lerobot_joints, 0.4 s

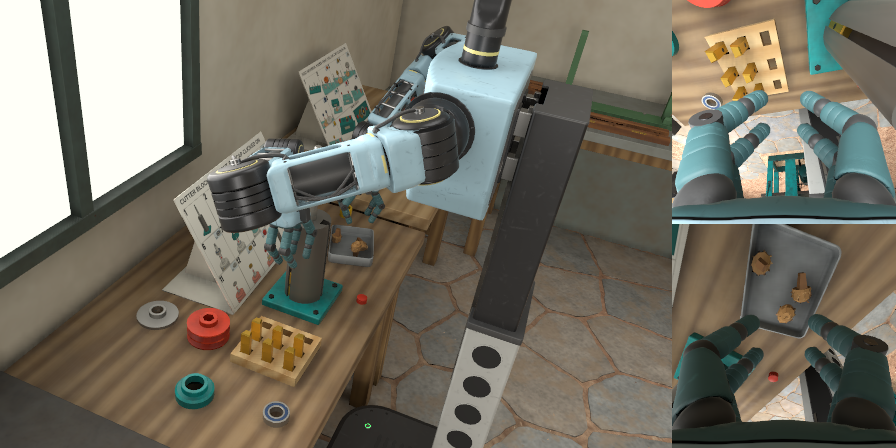R joints 77 65 -125 125 54 -57 -143, 295 -247 131, 0 0 -100, -81 -59 0, 44, tips 19 -30 131, 19 30 131, -19 30 131, -19 -30 131. L joints 72 40 -100 117 -103 81 -23, 322 111 212, -17 3 -98, -20 -98 0, 29, tips 19 22 131, 19 -23 131, -19 -22 131, -19 22 131. Torso joints 811. Base. Camera -81 1073 954, 26 -80 -53, -92 -37 11
{"right_j1.pos": 76.5, "right_j2.pos": 64.9, "right_j3.pos": -125.1, "right_j4.pos": 124.8, "right_j5.pos": 53.5, "right_j6.pos": -57.1, "right_j7.pos": -142.9, "right_grip.pos": 39, "right_thumb_x.pos": 18.6, "right_thumb_y.pos": -29.9, "right_thumb_z.pos": 131.3, "right_index_x.pos": 18.6, "right_index_y.pos": 30.3, "right_index_z.pos": 131.3, "right_middle_x.pos": -18.6, "right_middle_y.pos": 29.8, "right_middle_z.pos": 131.0, "right_ring_x.pos": -18.6, "right_ring_y.pos": -29.8, "right_ring_z.pos": 130.8, "left_j1.pos": 71.8, "left_j2.pos": 40.1, "left_j3.pos": -99.8, "left_j4.pos": 117.2, "left_j5.pos": -103.1, "left_j6.pos": 81.5, "left_j7.pos": -22.8, "left_grip.pos": 26, "left_thumb_x.pos": 18.6, "left_thumb_y.pos": 22.5, "left_thumb_z.pos": 130.9, "left_index_x.pos": 18.6, "left_index_y.pos": -22.5, "left_index_z.pos": 131.2, "left_middle_x.pos": -18.6, "left_middle_y.pos": -22.3, "left_middle_z.pos": 130.9, "left_ring_x.pos": -18.6, "left_ring_y.pos": 22.1, "left_ring_z.pos": 130.8, "t1.pos": 811.2, "forward.pos": 0.0, "left.pos": 0.0, "turn_left.pos": 0.0}

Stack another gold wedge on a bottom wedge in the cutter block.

{"right_j1.pos": 76.6, "right_j2.pos": 64.9, "right_j3.pos": -125.1, "right_j4.pos": 124.9, "right_j5.pos": 53.6, "right_j6.pos": -57.1, "right_j7.pos": -142.9, "right_grip.pos": 40, "right_thumb_x.pos": 18.6, "right_thumb_y.pos": -29.7, "right_thumb_z.pos": 131.3, "right_index_x.pos": 18.6, "right_index_y.pos": 30.1, "right_index_z.pos": 131.3, "right_middle_x.pos": -18.6, "right_middle_y.pos": 30.0, "right_middle_z.pos": 131.4, "right_ring_x.pos": -18.6, "right_ring_y.pos": -30.1, "right_ring_z.pos": 130.8, "left_j1.pos": 70.0, "left_j2.pos": 39.9, "left_j3.pos": -112.9, "left_j4.pos": 120.2, "left_j5.pos": -117.4, "left_j6.pos": 78.2, "left_j7.pos": -60.3, "left_grip.pos": 26, "left_thumb_x.pos": 18.6, "left_thumb_y.pos": 22.5, "left_thumb_z.pos": 130.9, "left_index_x.pos": 18.6, "left_index_y.pos": -22.6, "left_index_z.pos": 131.2, "left_middle_x.pos": -18.6, "left_middle_y.pos": -21.9, "left_middle_z.pos": 130.9, "left_ring_x.pos": -18.6, "left_ring_y.pos": 21.7, "left_ring_z.pos": 130.4, "t1.pos": 811.0, "forward.pos": 0.0, "left.pos": 0.1, "turn_left.pos": 0.0}
